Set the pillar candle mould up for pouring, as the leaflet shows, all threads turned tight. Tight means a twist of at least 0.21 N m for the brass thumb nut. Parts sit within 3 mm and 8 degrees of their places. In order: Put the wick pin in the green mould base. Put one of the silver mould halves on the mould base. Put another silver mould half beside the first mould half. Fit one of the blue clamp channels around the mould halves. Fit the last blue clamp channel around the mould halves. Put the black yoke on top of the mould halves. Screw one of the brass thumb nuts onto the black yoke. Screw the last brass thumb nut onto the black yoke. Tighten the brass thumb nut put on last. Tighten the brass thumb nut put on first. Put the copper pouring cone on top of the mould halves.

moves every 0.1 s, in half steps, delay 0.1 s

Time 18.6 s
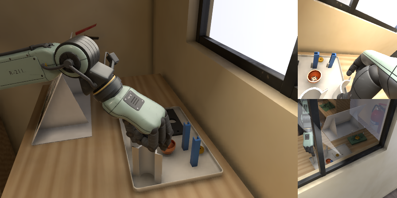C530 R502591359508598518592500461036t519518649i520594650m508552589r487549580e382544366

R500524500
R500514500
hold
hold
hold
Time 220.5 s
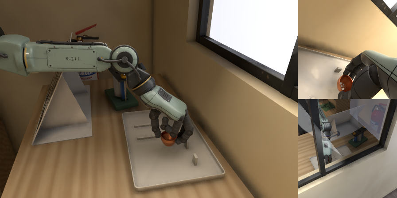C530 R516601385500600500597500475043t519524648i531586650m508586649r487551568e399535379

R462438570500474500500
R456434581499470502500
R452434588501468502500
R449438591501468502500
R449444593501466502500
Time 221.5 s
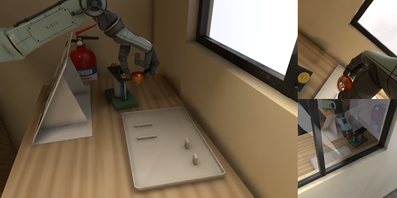C530 R489573434501600499595500532043t519524648i531586650m508586649r487551568e385541391

R441486605502468501500
R445486598502470501500
R450490587501472502500
R459510573501472502500
R470528556502474501500t502510499r500501499
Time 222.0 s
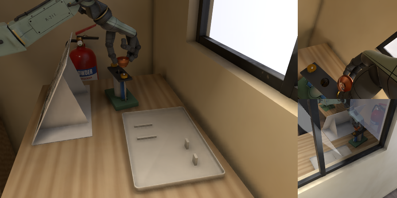C530 R474570461500600499582500558043t519524648i531586650m508586649r487551568e383541398

R485528529502484501500
R496520507
hold
hold
hold
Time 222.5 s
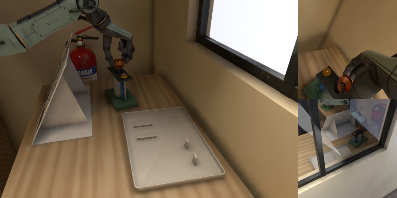C530 R471575466500600500576500566043t520524649i531586650m508586649r487552567e382541398

hold
R501504498
R499508498
R499510498
R500512500
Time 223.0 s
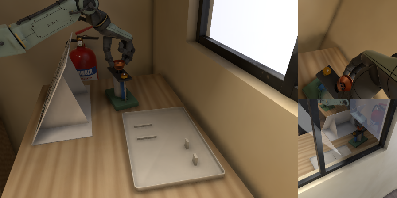C530 R471577466500600500576500565043t520524649i531586650m508586649r487552567e381541398

R500514500
R500514500
R500512500
R498512499
R498512499
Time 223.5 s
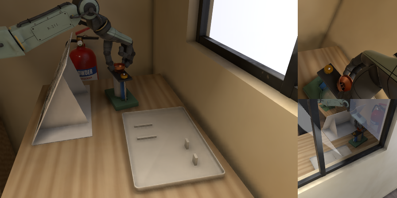C530 R471580466500600500576500565043t520524649i531586650m508586649r487552567e381542397

R500510500
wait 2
R500502500t500508499i500496500m500497500
Rt500503500i500499500m500499500
Rt500499500i500501500m500501500
hold
Rt500499500i500501500m500501500
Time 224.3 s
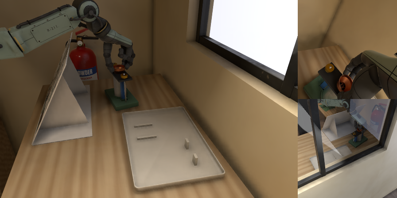C530 R471582466500600500576500565046t520522649i531587650m508587650r487552567e380542397

Rt500499500i500501500m500501500
Rt500497500i500503500m500503500
Rt500494500i500507500m500507500r500499504
Rt500494500i500508500m500508500r500497507
Rr500497508
Rr500498507
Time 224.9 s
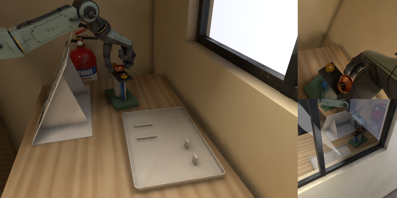C530 R471582466500600500576500565060t519516649i531595650m508595650r487549572e380542397

Rr500500505
hold
Rr500500502
hold
R500498500
hold
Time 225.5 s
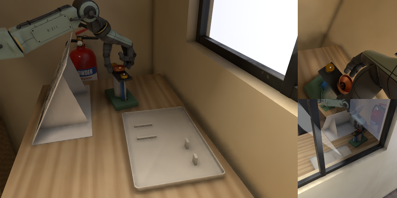C530 R471582466500600500576500565062t519515649i531596650m508597650r487548579e380542397

hold
R500498500
R500490500
R500480500
R500472500
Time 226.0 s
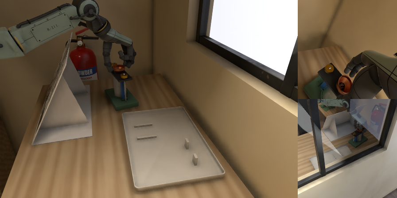C530 R471579466500600500576500565062t519515649i531596650m508597650r487548579e381542398

R499464498
R483456486
R465448477
R456446472
R460448473
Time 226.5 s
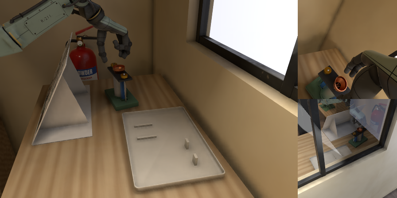C530 R465567462501600501576499565062t519515649i531596650m508597650r487548579e378543396

R472464481
R486482491
R495496496
hold
hold
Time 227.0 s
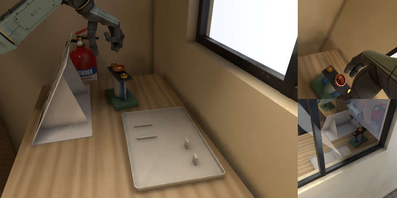C530 R461562459500600500576500565062t519515649i531596650m508597650r487548579e377544395

R500498500
hold
R500500500
hold
hold
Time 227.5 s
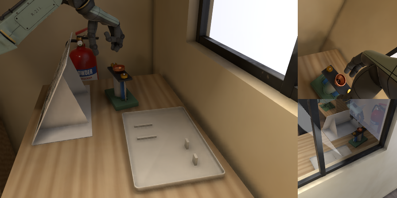C530 R461561459500600500576500565062t519515649i531596650m508597650r487548579e377544395

hold
hold
hold
hold
hold
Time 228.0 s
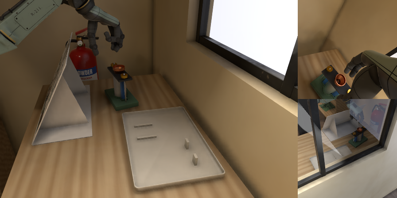C530 R461561459500600500576500565062t519515649i531596650m508597650r487548579e377544395

done
